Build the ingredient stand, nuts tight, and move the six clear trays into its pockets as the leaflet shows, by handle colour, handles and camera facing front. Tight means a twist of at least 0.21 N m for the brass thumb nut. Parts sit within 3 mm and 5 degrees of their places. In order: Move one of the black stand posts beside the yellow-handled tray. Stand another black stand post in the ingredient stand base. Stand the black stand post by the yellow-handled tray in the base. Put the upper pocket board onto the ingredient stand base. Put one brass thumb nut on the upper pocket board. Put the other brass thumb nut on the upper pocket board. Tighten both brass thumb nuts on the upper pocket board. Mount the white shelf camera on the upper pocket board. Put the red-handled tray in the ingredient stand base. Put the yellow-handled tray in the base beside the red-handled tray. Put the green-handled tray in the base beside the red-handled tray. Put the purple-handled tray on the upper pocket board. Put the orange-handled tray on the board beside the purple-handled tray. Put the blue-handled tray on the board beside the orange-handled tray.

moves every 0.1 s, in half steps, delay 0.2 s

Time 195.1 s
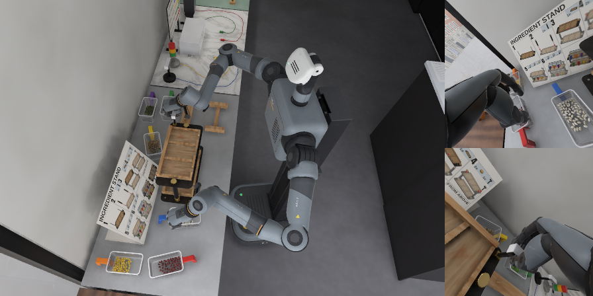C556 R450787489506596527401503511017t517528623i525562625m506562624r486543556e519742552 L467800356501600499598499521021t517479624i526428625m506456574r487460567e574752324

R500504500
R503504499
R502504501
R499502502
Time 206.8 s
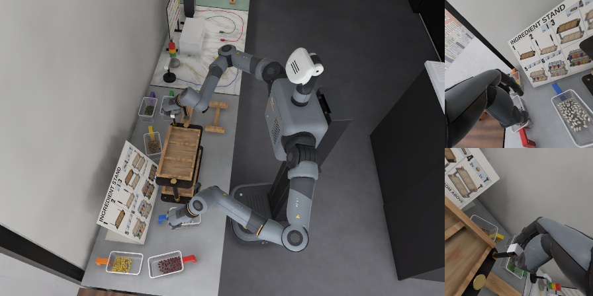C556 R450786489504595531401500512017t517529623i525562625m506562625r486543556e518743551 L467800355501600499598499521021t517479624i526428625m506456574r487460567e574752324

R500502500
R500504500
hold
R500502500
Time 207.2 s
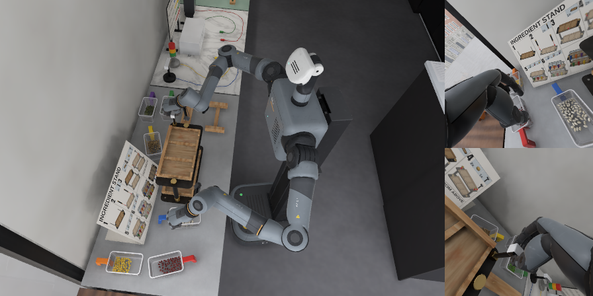C556 R450787489504595531401500512017t517529623i525562625m506562625r486543556e518744551 L467800355501600499598500521021t517479624i526428625m506456574r487460567e574752324

R500502500
R502504501
R502504501
R500504500t503518495m500491496
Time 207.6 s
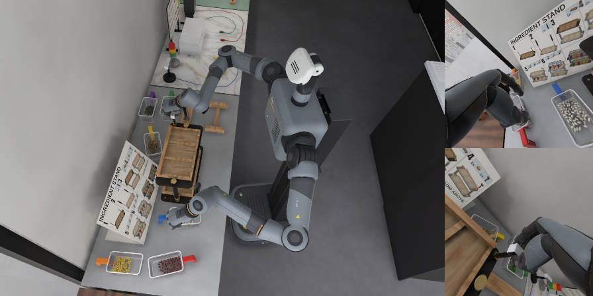C556 R450788489504595531401500512017t517529623i525562625m506562625r486543556e518744551 L467800355501600499598500521021t517479624i526428625m506456574r487460567e574752324

hold
hold
R502500501
R499500502
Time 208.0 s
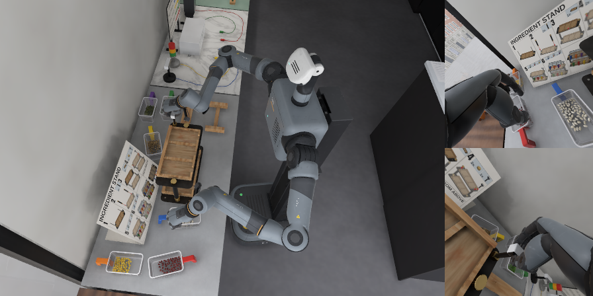C556 R450788489504595531401500512017t517529623i525562625m506562624r486543556e518744551 L467800355501600499598500521021t517479624i526428625m506456574r487460567e574752324

R498500503
R501498503
hold
R502496501
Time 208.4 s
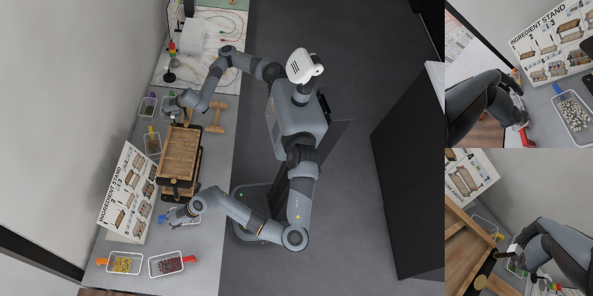C556 R450788489504595531401500512017t517528623i525562625m506562624r486543556e519744551 L467800355501600499598499521021t517479624i526428625m506456574r487460567e574752324

R503496499
hold
R501500498
R500502500
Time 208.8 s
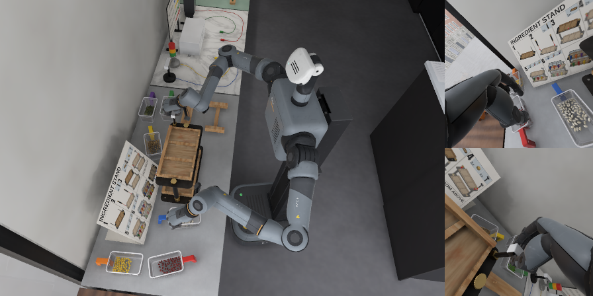C556 R450787489504595531401500512017t517528623i525562625m506562624r486543556e519744551 L467800355501600499598499521021t517479624i526428625m506456574r487460567e574752324

R500504500
R500504500
R500504500
R502504501
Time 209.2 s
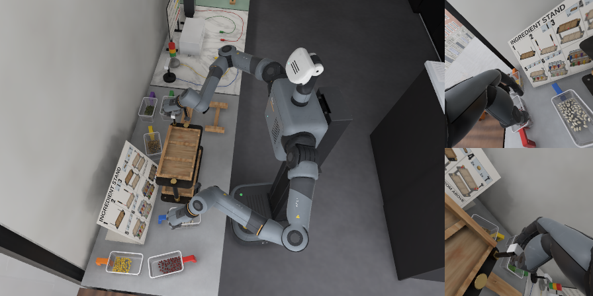C556 R450788489504595531401500512017t517528623i525562625m506562624r486543556e519744551 L467800355501600499598500521021t517479624i526428625m506456574r487460567e574752324

hold
R500502500
R497500498
R498500499
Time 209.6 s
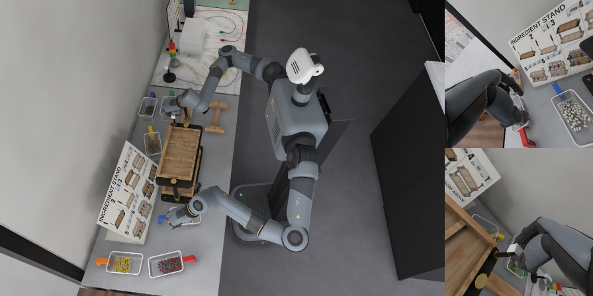C556 R450788489504595531401500512017t517528623i525562625m506562624r486543556e519744551 L467800355501600499598500521021t517479624i526428625m506456574r487460567e574752324

R500498500
R498498499
hold
R500500500
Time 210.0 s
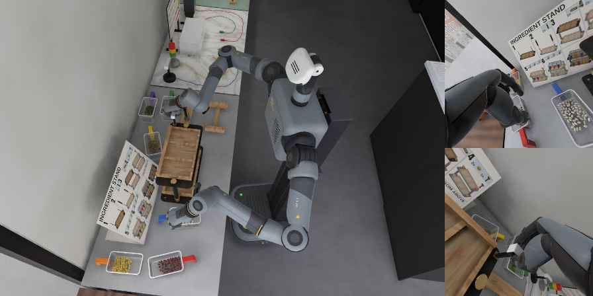C556 R450787489504595531401500512017t517528623i525562625m506562624r486543556e518744550 L467800355501600499598499521021t517479624i526428625m506456574r487460567e574752324

R500502500
R499504502
hold
R502504501
R500504500
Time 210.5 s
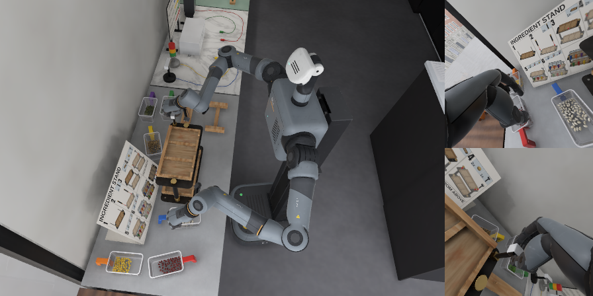C556 R450788489504595531401500512017t517528623i525562625m506562624r486543556e518744550 L467800355501600499598500521021t517479624i526428625m506456574r487460567e574752324

R496502502
R496500502
hold
R500498504
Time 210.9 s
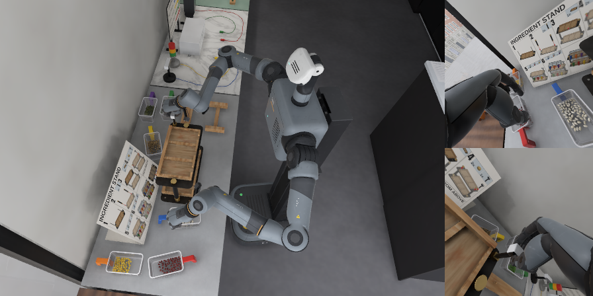C556 R449788489504595531401500512017t517528623i525561625m506562624r486543556e518744550 L467800355501600499598500521021t517479624i526428625m506456574r487460567e574752324

hold
R499496502
R501496503
hold
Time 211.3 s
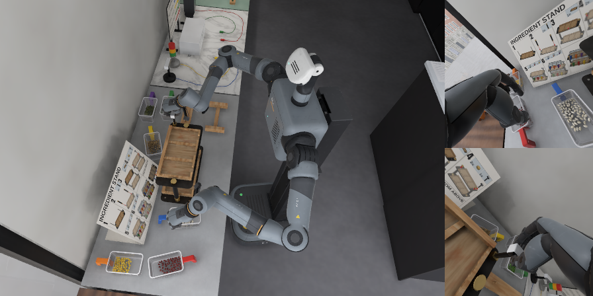C556 R449787490504595531401500512017t517528623i525561625m506562624r486543556e519744551 L467800356501600499598500521021t517479624i526428625m506456574r487460567e574752324

hold
R500502500
R500504500
R500506500
